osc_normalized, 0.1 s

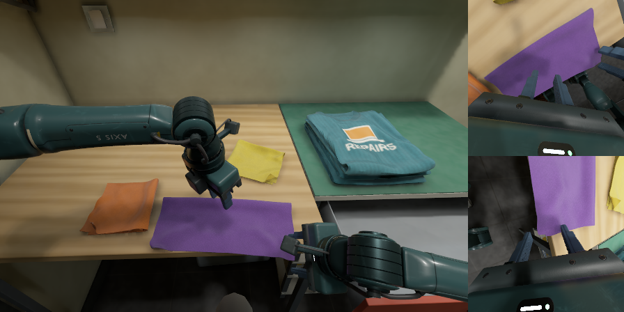R 360 -135 813, 48 25 -84, 87 1 50, 57. L 436 28 907, 13 -15 -98, -72 -69 1, 31. Base. Head 0 40. Camera 115 0 1294, 77 0 -64, 0 -100 0

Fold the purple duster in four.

[0.007, -0.002, -0.003, 0.000, 0.000, 0.000, -0.05, 0.030, -0.087, -0.002, 0.007, 0.008, 0.096, 0.38, 0.000, 0.000, 0.000, 0.000, 0.000]
